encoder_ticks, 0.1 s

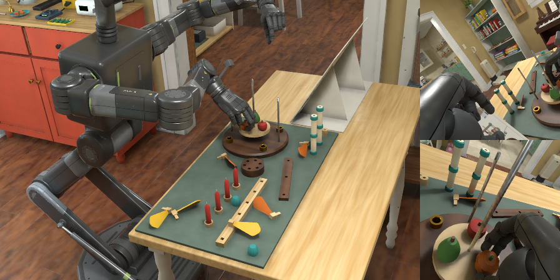R joints 94 -6 -96 102 44 -102 131, 431 138 83, 18 20 -96, 93 -36 10, 27, tips 15 25 124, 24 66 125, 5 67 125, -10 43 56, -22 42 51. L joints 117 98 -95 89 148 -73 -60, 402 452 260, 25 -46 -85, -55 66 -51, 15, tips 15 -26 124, 16 -68 125, 6 -44 74, -10 -40 66, -21 -39 60. Torso joints 211. Base. Camera 1084 -1247 955, -42 74 -52, 89 45 -8
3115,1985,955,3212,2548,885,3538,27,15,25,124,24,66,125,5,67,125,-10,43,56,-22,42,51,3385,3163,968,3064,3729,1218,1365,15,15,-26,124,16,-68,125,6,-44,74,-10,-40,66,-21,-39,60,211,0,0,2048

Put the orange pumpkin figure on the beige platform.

3115,1985,954,3212,2547,884,3538,13,15,39,121,23,61,123,5,60,122,-10,43,56,-22,42,51,3385,3163,968,3064,3729,1218,1365,14,15,-26,124,15,-68,125,6,-44,74,-10,-40,66,-21,-39,59,212,0,0,2048
